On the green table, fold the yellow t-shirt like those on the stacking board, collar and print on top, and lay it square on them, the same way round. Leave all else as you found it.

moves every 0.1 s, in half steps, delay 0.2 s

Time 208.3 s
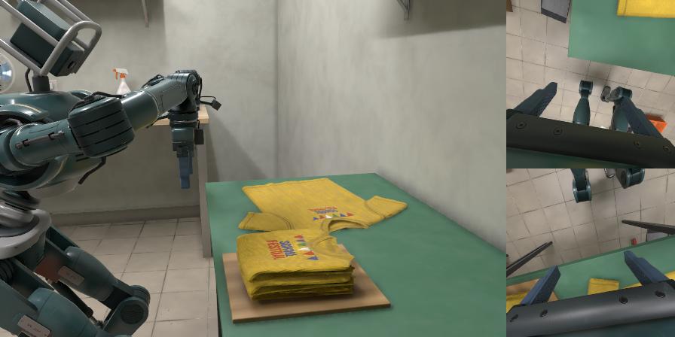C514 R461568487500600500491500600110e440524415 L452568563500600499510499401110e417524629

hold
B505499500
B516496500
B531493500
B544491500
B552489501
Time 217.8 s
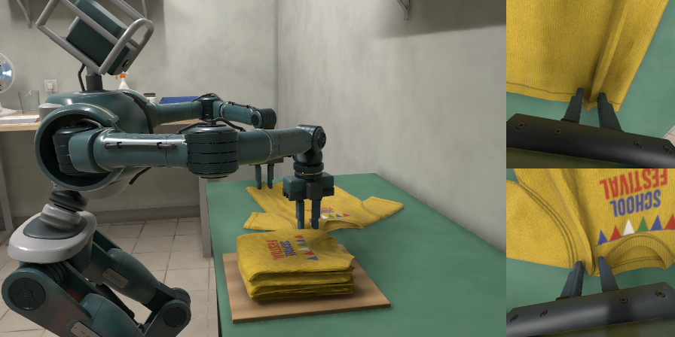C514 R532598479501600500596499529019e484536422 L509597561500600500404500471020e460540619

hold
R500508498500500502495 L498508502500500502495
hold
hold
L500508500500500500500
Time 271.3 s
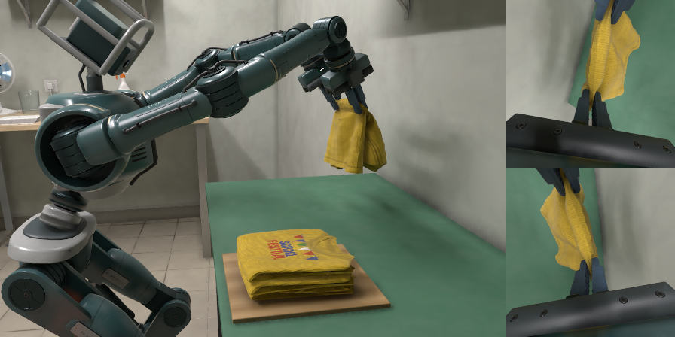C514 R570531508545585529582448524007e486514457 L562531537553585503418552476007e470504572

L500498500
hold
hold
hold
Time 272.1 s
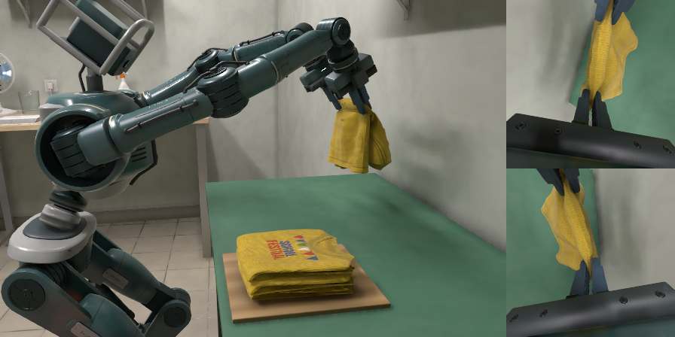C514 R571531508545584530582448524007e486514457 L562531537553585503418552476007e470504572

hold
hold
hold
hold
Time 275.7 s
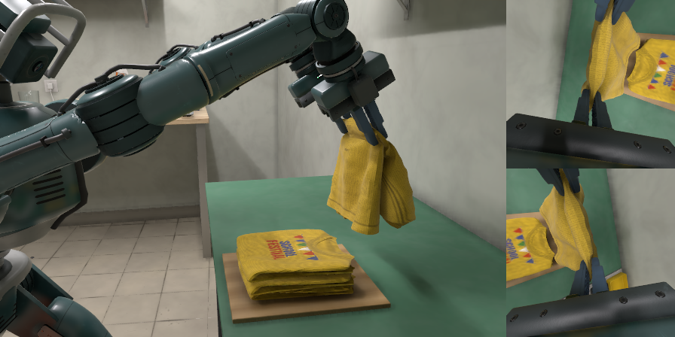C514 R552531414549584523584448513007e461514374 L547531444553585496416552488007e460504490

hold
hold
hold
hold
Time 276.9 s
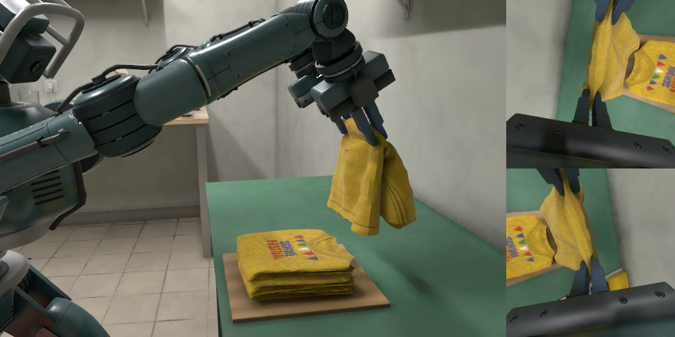C514 R552531413549584523584448513007e460514374 L547531443553585496416552488007e460504491

hold
R508504498500500498500 L508506500500500498500
R514510495500502496500 L516510497500500496500
R516514495500502496500 L518514497500500496500
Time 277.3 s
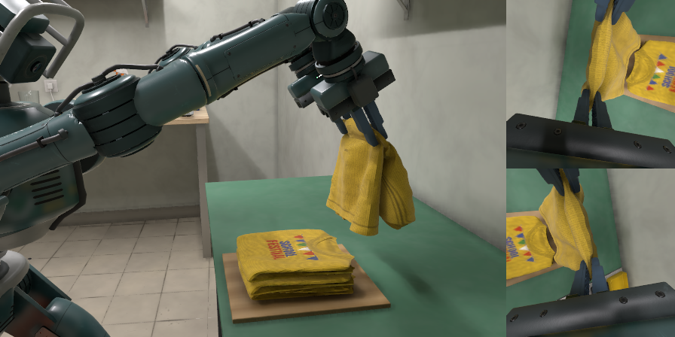C514 R552531413549584523584447513007e461514374 L547531443553584495416552488007e460504490

R516512495502502496500 L516514497500502496500
R512512498502500496500 L514514497500502496500
R510516500500500496500 L512516498502500496500
R506518498500502496500 L508518498502500496500
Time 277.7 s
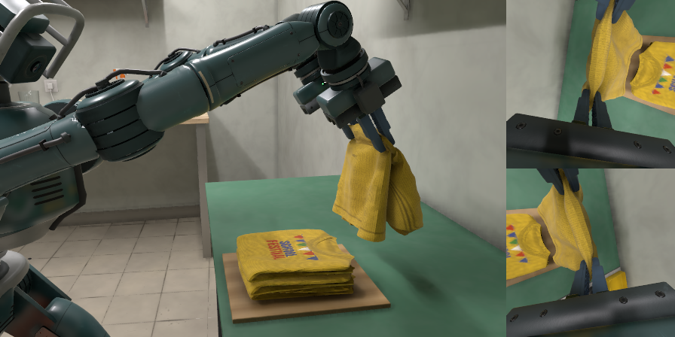C514 R555534412552582523583445511007e461516374 L551534443556583495417555488007e462507489

R504518500500500496500 L504518500500500496500
R502518500500500494500 L502518502500500496500
R500522500502500494500 L500522500500500496500
R498526498502500496500 L498524498500500494500
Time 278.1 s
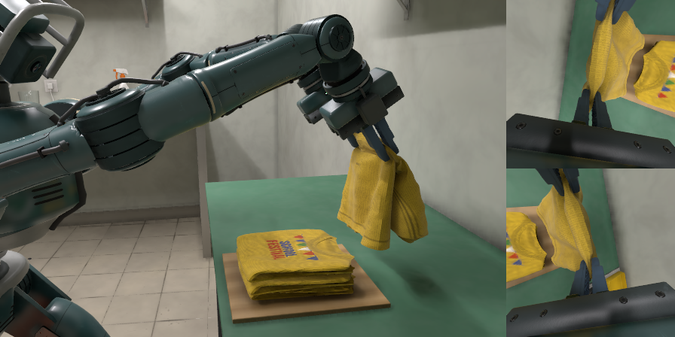C514 R556538412554581523581443511007e462519370 L552538443558581496419557489007e462508491

R496524498500500496500 L496524500
R496520500500500494500 L494522502500500496500
R496518500 L494520500502500496500
R494514498502500496500 L494514498502500496500
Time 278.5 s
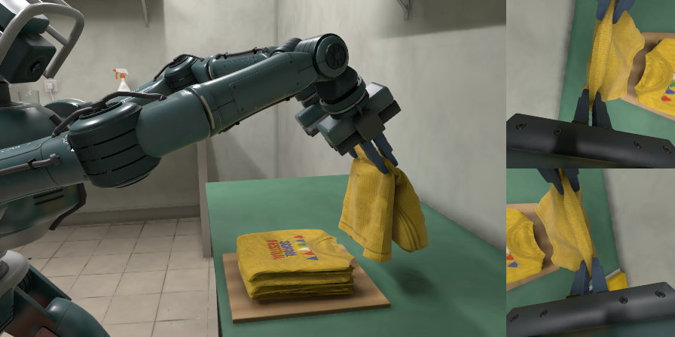C514 R556543412557579523579440511007e461522364 L552543443561579496421560489007e463508495

R490508498 L490508498500500496500e494488510
R486506499500500496500 L486504499500500496500
R484504499500500496500 L484504499500500496500
R482504497 L482504499
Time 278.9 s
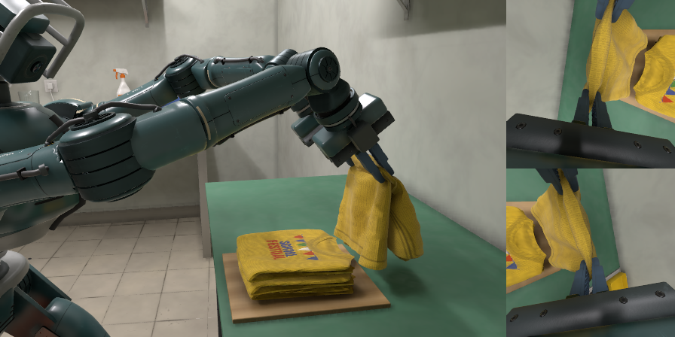C514 R554546412559577524577437510007e460524359 L550546442563577496423562489007e462507498

R478504497502500498500 L478502499502500498500
R476504497502500496500 L476502499502500496500
R474504495500498496500 L476504497500500496500
R474504495 L474504497
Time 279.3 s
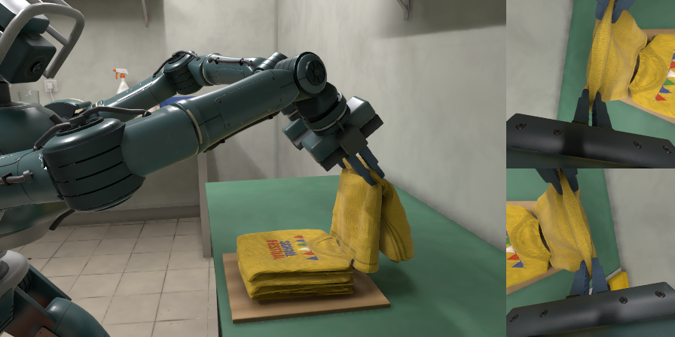C514 R550547411561575524576435510007e458525352 L545547442565576497424564490007e461504501

R474504497500500498500 L474504497500500498500
R476502497500500496500 L474504497502500496500
R476504497500500496500 L474504497502500496500
R476506497502500496500 L476504497500500496500e490486506
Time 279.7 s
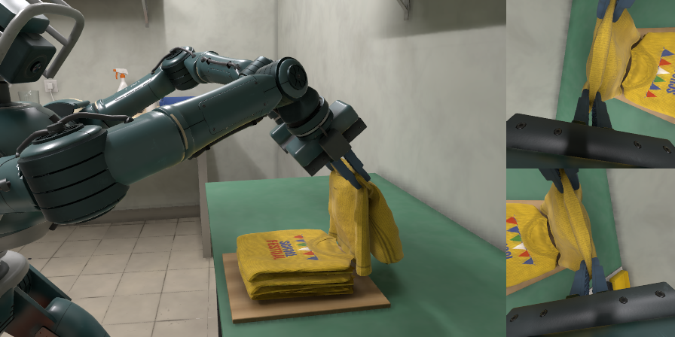C514 R544548411563574524574434510007e456525347 L540548441567575496425566490007e459502504

R478506497502500496500 L480506499e490486504
R480508497500500496500 L480508499500500498500e494490504
R482508497500500496500 L482508499502500496500
R482510497 L482510499502500496500
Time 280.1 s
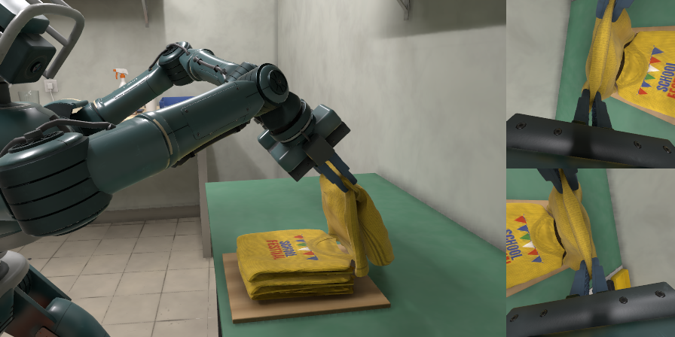C514 R539549410565572525572431510007e453526342 L535549440568573497427568490007e457499506

R482510499500500496500 L482512497500500496500
R484512499500500494500 L484512499500500496500
R484512499502500496500 L484512499500500494500
R484514497502500496500 L482514497502500494500
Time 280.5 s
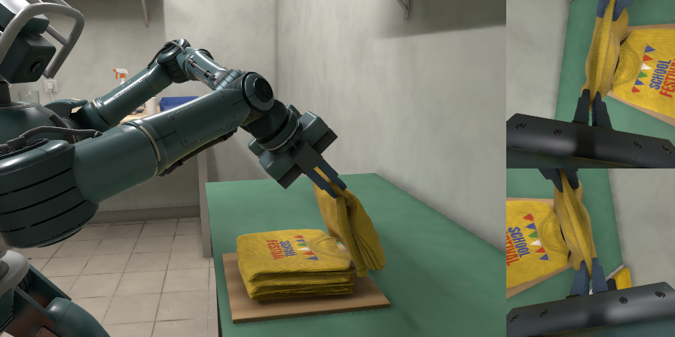C514 R534552409568570525570429510007e451527338 L530552440571571497430570491007e456499506

R484516497500500494500 L482514499502500496500
R484516497500500494500 L484516499500500496500
R484516499 L486516499500500494500
R486518497502500496500 L484518499
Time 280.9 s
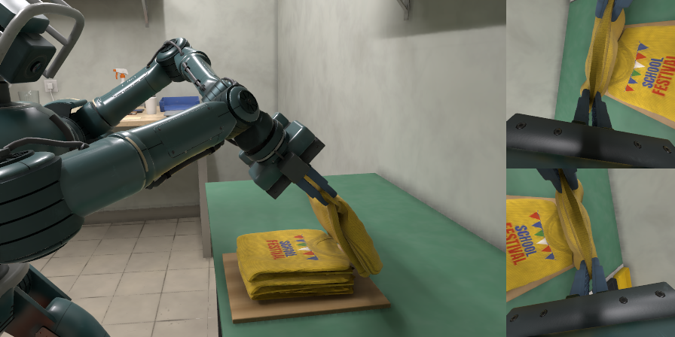C514 R531555409570567525567427509007e449530334 L527554439573568497432573491007e456498507

R486516497502500494500 L486516499502500496500
R492510498 L492510498
hold
hold
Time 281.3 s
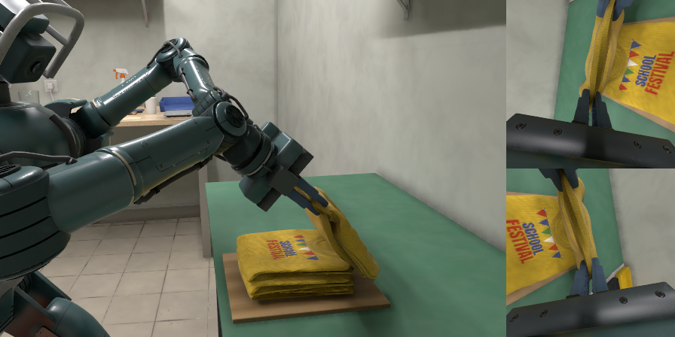C514 R528558408572565525565424509007e447532332 L524558439575566498435575492007e456498506

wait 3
R500498500
L500500500
R500498500
hold
hold
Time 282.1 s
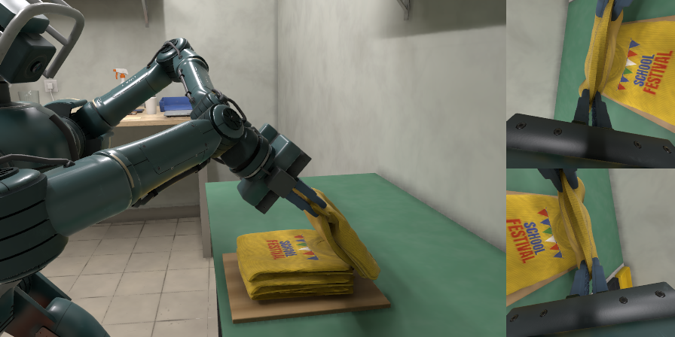C514 R528558408572565525565424509007e447532332 L524558439575566498434575492007e456498506

hold
R492508498500500496500 L492508498500498496500
R484514497500500494500 L484514497500498492500
R482518495500500494500 L482516497500500492500e498496490
R482518495500500494500 L482516497500500494500
R482518495500500494500 L482516497500500494500
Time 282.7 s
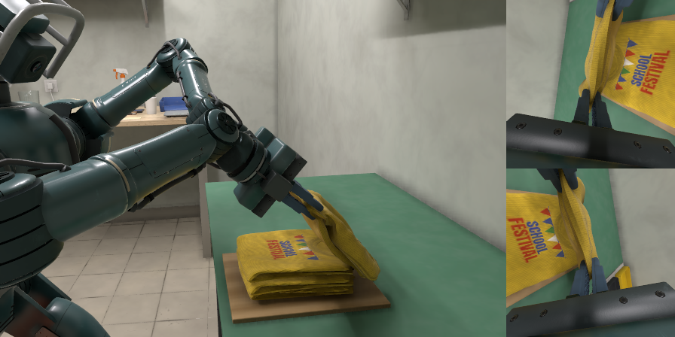C514 R526560408574563525563423509007e446533330 L521560438578563498437577491007e456498505

R482516495502500494500 L484518497502500494500
R482516497502500496500e487502486 L484518497502500494500
R484516497500500496500e490504488 L482516497
R484514497500500494500e490510488 L482514497500500496500
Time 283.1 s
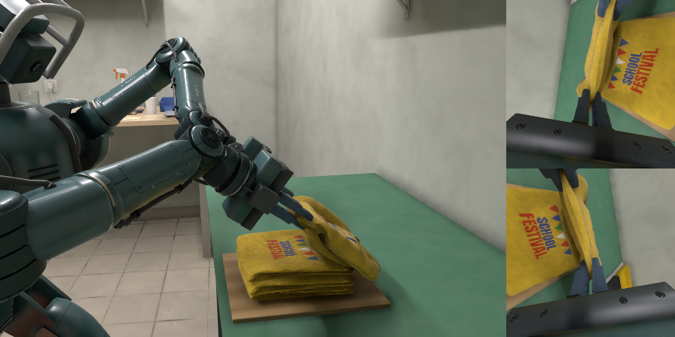C514 R522564407576559526560420508007e443535327 L518564437580559499441580492007e457498503

R482516497502500494500 L484514499502500494500
R482514497502500494500 L484514499502500494500
R484514497 L482514497500500494500
R484514497500500496500 L482514497
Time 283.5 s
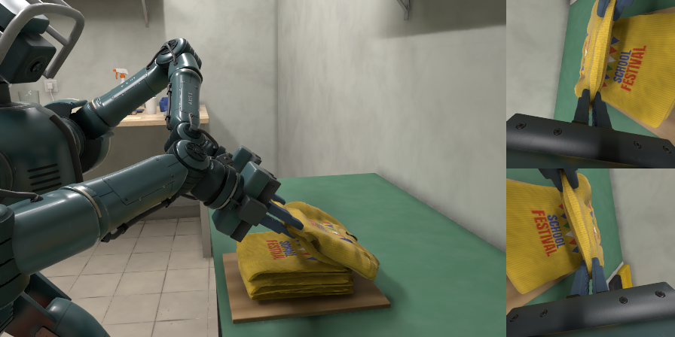C514 R518567406578556526556418508007e441538324 L514568437583556499444582492007e457499501

R484514497500500494500 L484514499502500496500
R484514497500500494500 L484514499502500494500
R484512499502500494500 L484514499
R484512499 L484514499500500496500
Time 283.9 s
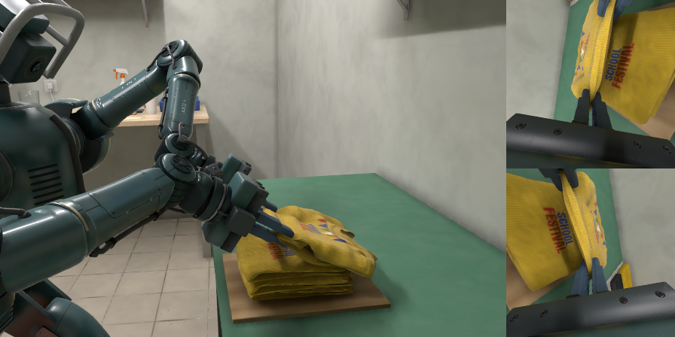C514 R514571405581553526553416508007e439541322 L510571436585553499447585493007e458500499

R484512497500500496500 L484512499500500494500
R484512497500500494500 L484512499502498494500
R484512499 L484512499e501500480
R484512499502500496500 L484514497500500496500
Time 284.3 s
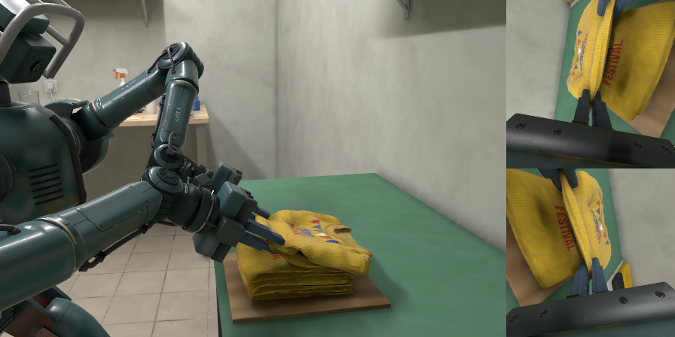C514 R510573405582550527551414507007e436543321 L506574436586550499450586493007e459501496

R484512499502500494500 L484512499500500494500
R484514497 L484512499502500496500
R486510499500500496500 L486510499502500496500
R492506498
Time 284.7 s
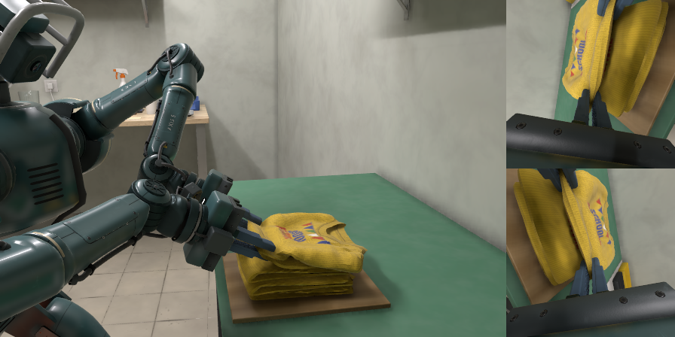C514 R507576405584547527548412506007e434546319 L503577435588547500453588493007e460502492

L498502500
hold
R500500500
hold
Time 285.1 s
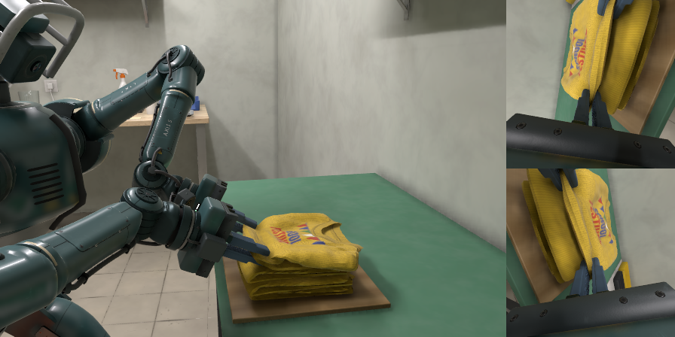C514 R505577404584546527547412506007e434547319 L501578435589546500454588493007e460503491

hold
R498502500 L498500500
R496504498 L496502500
R496504498 L494504498
R496502498
R496502498 L496502498
R494504498 L494502500
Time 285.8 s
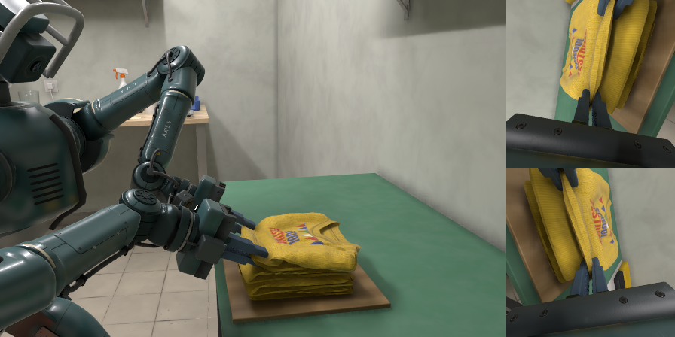C514 R505578404584546527546412506007e433547318 L501578435589546500454589493007e460503491

R494504498 L494502500500502502500
R496502498 L496502498
hold
hold
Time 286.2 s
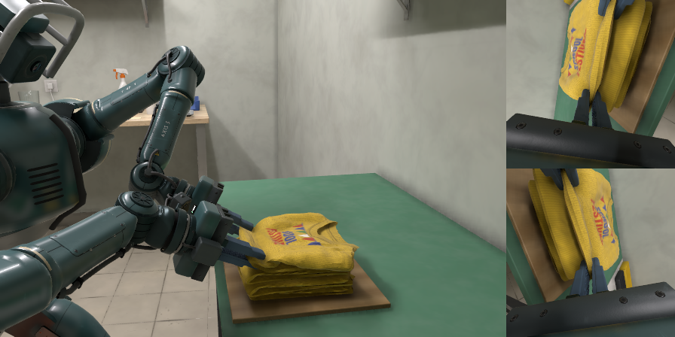C514 R503579404584546527547412506007e433548318 L499579434588547499453588494007e460503491

hold
R504494500500500500516 L504494502500500500516
R508488500500500500525 L506488502500500500525
R506486502 L506486502
R504490502 L504490500
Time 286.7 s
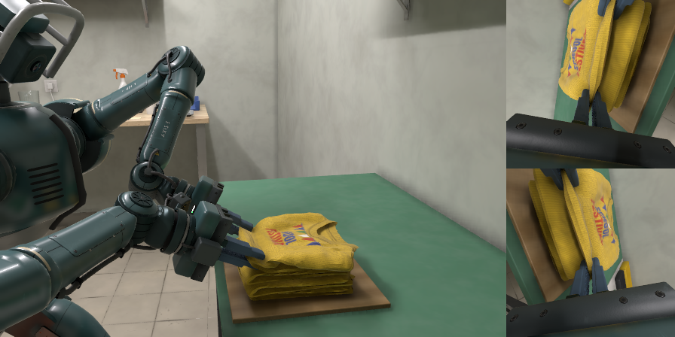C514 R504578404584546527547412506015e433547318 L500578434588547499453588494015e460503492

L502494500
R500498500
R498498500
R496498498 L496500500
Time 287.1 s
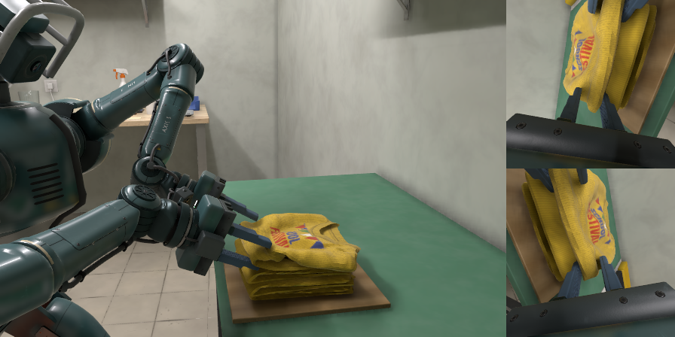C514 R505576404584547527547412506032e433546318 L501576434588547499453588494032e459502492

R494498498500500502500 L494498500
R492498500 L492498498500500502500
R490498498500500504500 L490498498500500504500
R486498499498500504500 L486498499500500504500
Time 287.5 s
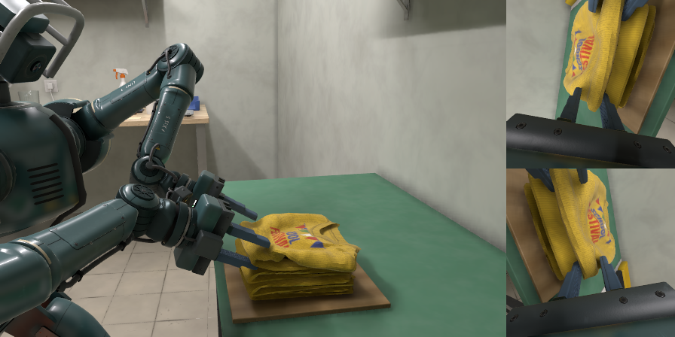C514 R504576404584547527547412506032e433546318 L500576434588547499453588494032e459502492

R482496499498500504500 L484496499500500504500
R482498497 L482496497500500504500e494490496
R482496497500500504500 L482496497500500504500e494490496
R480496499500500504500 L480496497500500504500e494492498
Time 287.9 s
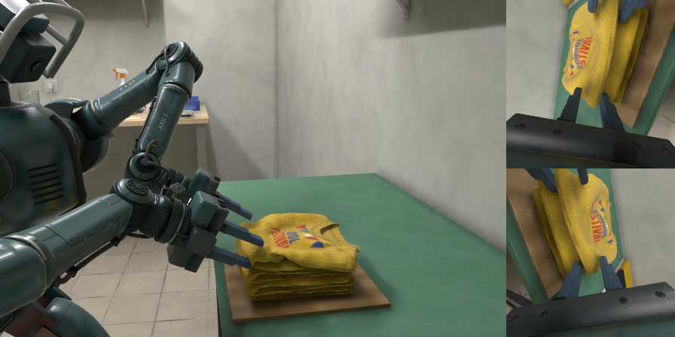C514 R500575403583550527550414507032e432545317 L497575434587550499450586494032e458500492

R482496499498500504500e496490496 L482496499498500504500
R484494497498500504503e496484496 L484496499498500504503
R486494497500500504500 L486494499
R488494498500500504508 L488492498500500504510
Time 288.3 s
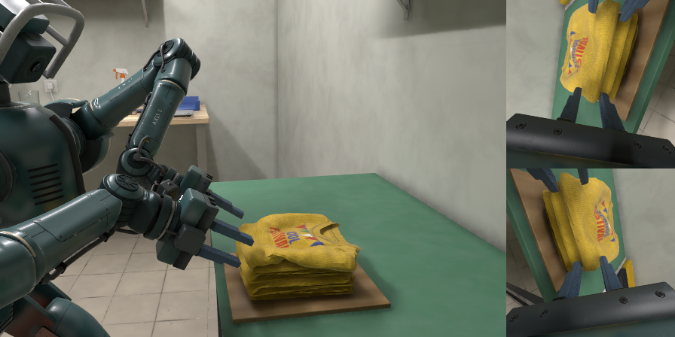C514 R496574403581552526552415507032e430543316 L492574433585553499447585493032e457499492

R492492496498500510500 L490490500500500510500
R494488494497500514507 L490488504499500516507
R496484492497500516500 L492484506499498516500
R494480490499500518507 L492480508497500516507
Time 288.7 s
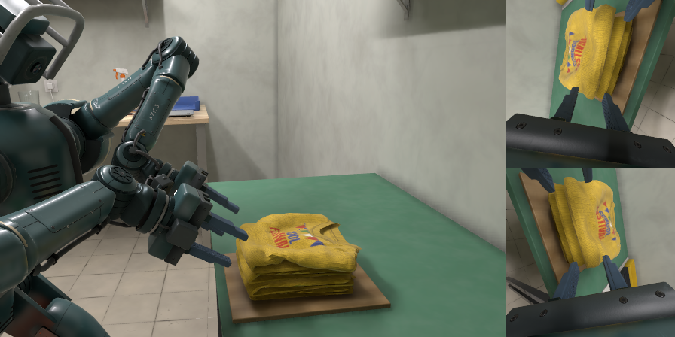C514 R494573402578557526557418508045e430540316 L490572433582558499442581493046e456497496

R495476486499500518500 L492476510497500518500
R495472486497500516508 L492472512499500518507
R497468484497500516500 L493468514499500516500
R497466482499500518507 L493468516497500516507
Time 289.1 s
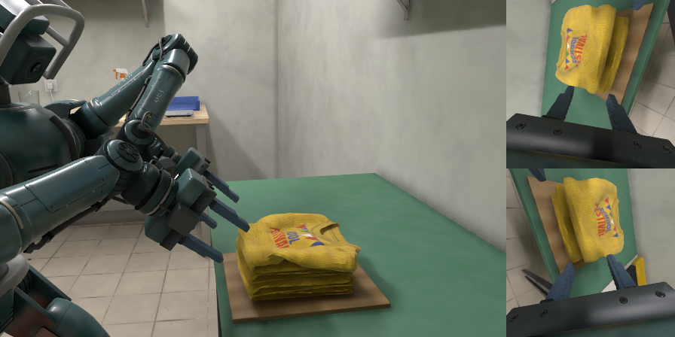C514 R493568400570567525567427509060e429535315 L488567436573568497432573491060e454495504

R499466480497500518500 L495466518497500516500e484488541
R501466482497500516500 L497466518499500516500
R500480490 L496478510500500510500
hold
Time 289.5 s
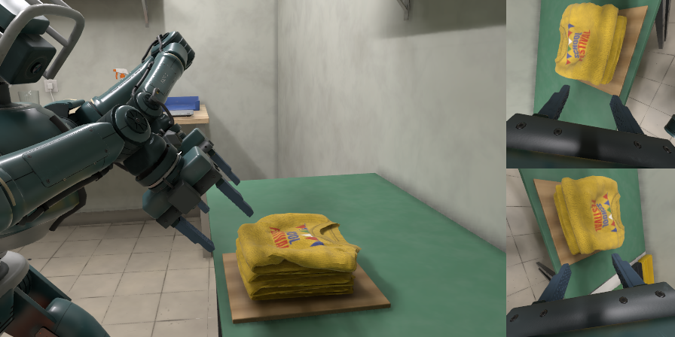C514 R492560396560576524576436511070e428530315 L487560439564576496424564490070e451493514

L502500500500500500500
hold
hold
R500500500
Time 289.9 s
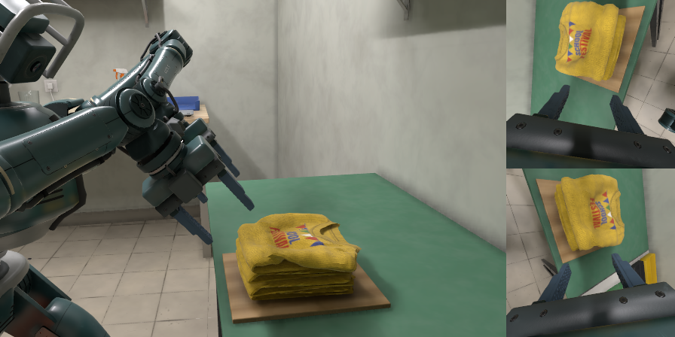C514 R492558395558578523578438511070e428530315 L486558440562578496422561490070e450493514

R514500497500500504495 L512502506500500504496
R538500491498500512500 L533502517498500512500
R556502488497500518496 L547502524497500516494
R558504488497500518500 L551504524497500518500
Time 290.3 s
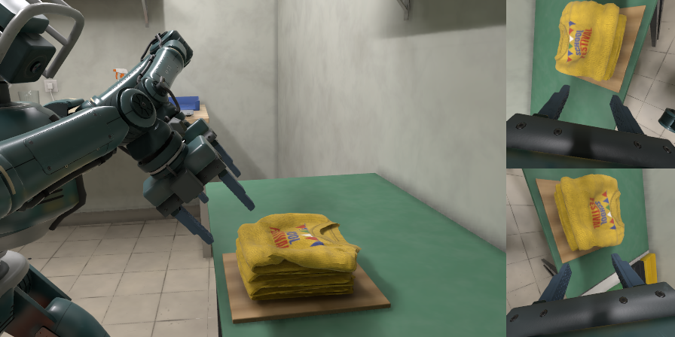C514 R494558394557579523579440511065e430530317 L488558441560580496420560490066e451495517

R554506488497500518496 L547506522499500518496
R550506488497502518500 L545506520499500518500
R548508490499502516496 L545508520497498518496
R546510492499500516500e531490531 L541508518497498516500e510518504
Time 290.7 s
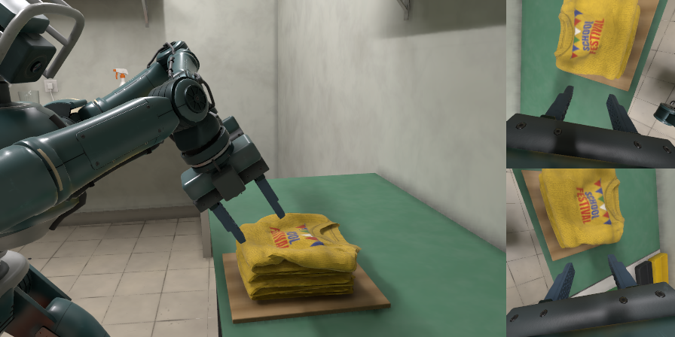C514 R507559391544587521587453512057e438529323 L499559447548587494413548489058e454501522

R544510492497500518495 L539508515499500516495e510516498
R540510492497500518500 L537510513499500518500e514520493
R538512495497500516496 L535512513497500518496e516522491
R536512497497502516500 L532512511497500516500
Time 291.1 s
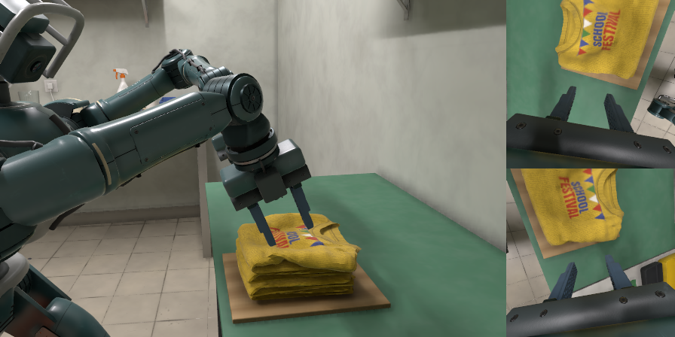C514 R517561390532593519593465513048e445527331 L508561451536593493407535487049e456506522

R532512499497502518496 L530514509499500516496
R528514499497500518500 L528514505499500518500
R526518501497500514500 L526516503499500514500
R524522503498500508500 L524522503498500510500
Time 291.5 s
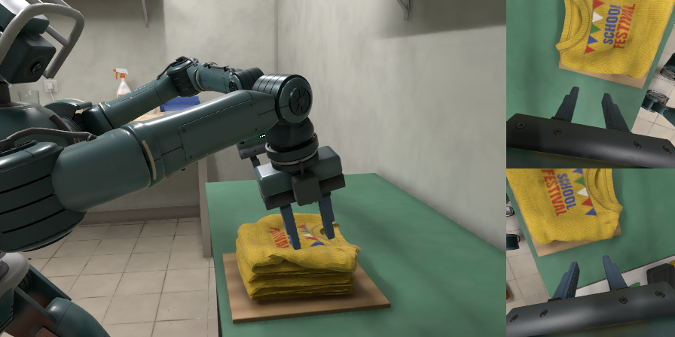C514 R524564389519597517597479513040e453527341 L516564453523597491403522487041e460511519

R522528503498500506500 L522528501498500508500
R522534503498500506500 L522534499498500506500
R520538505498500506500 L520538501500500506500
R518538505500500506500 L518538501500500506500
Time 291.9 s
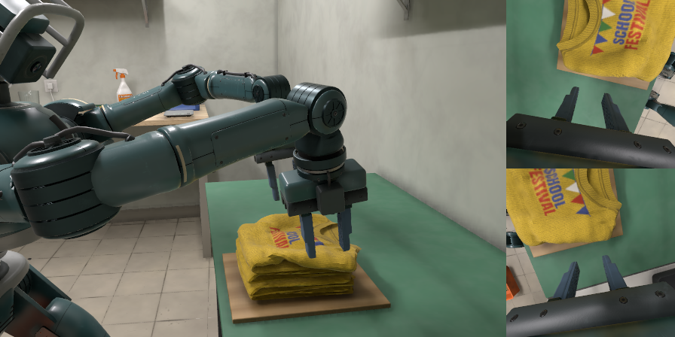C514 R530571390511598516598487513040e457529348 L521571454514598490402513487041e463516515

R514534503500500506500 L514532497498500506500
R508526506498500506500 L510526498498500506500e507512486
R504518508498500504500 L506518496
R502510506 L504510496
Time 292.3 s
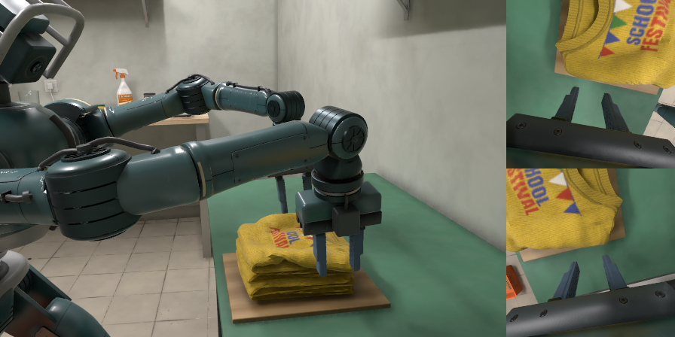C514 R533578390506599515599492513040e460532355 L524578454510599489401508487041e466521512

R500506506 L502506494
R498504508 L502504490
R498502508 L502502490
hold
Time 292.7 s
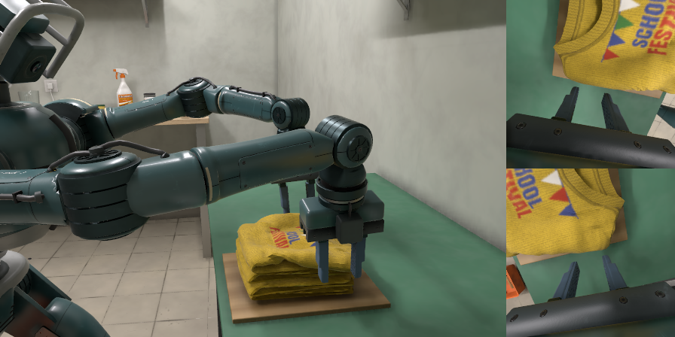C514 R533580392505599515599493513040e461533356 L525580452509599489401508487041e466521510

hold
hold
R498500502 L498500498500500502500
R496500506 L498500494
R496498508 L496500490
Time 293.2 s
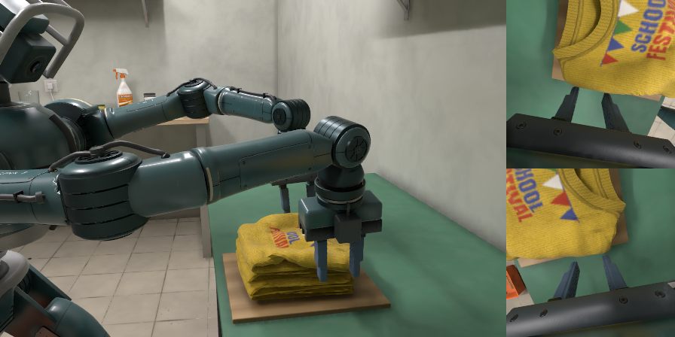C514 R533580393505599515599493513040e461533356 L525580451509599489401507487041e466522509

R494498508 L496500490
R494498510 L498500490
R496500510 L500500490
R498500512 L500500492
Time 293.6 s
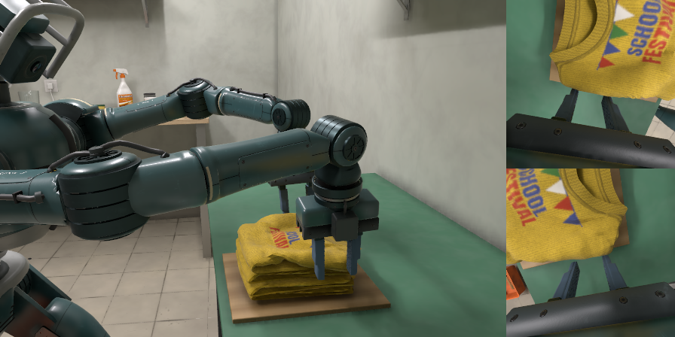C514 R532580395505599515599493513040e461533355 L524580449508599489401507487041e467522508

R498500512500502502500 L500500492
R498500510 L502500490
R498500510500500500500 L502500490
R498500512 L502500490
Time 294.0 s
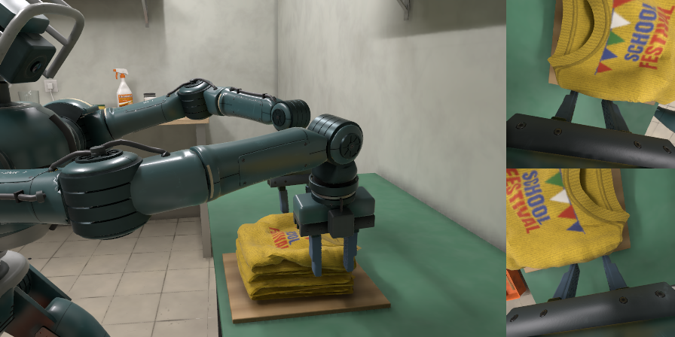C514 R531580397504599515599494512040e461533357 L524580447508599489401507487041e467522506

R498500512 L502500490
R498500510 L502500490
R498500510 L500500490
R498500512 L500500492
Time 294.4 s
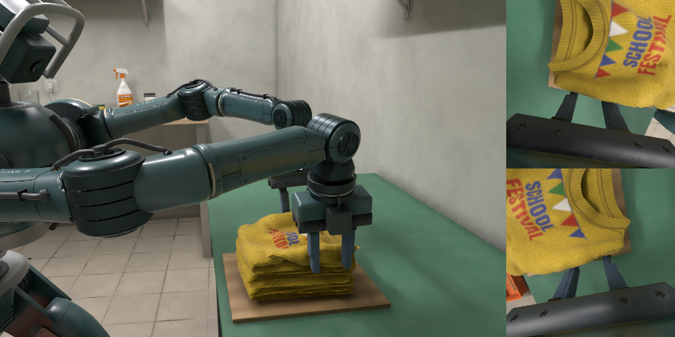C514 R531580400505599515599493513040e462533358 L525580445508599489401507487041e467522504

R498500512 L502500492
R498500510 L502500492
L502500494
R500500502
